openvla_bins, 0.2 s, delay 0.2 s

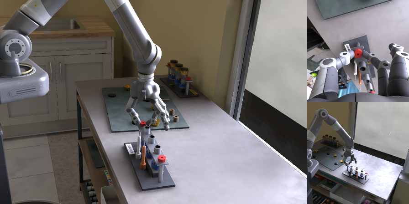R -41 74 1358, -6 91 42, 100 8 -3, 20, tips 0 -23 176, 30 97 176, 0 21 178, -30 95 176. Base. Camera 759, 6 -91 -42

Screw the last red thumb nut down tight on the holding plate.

128 128 128 128 128 128 47 128 126 128 128 128 128 128 130 128 128 128 128 128 128 128
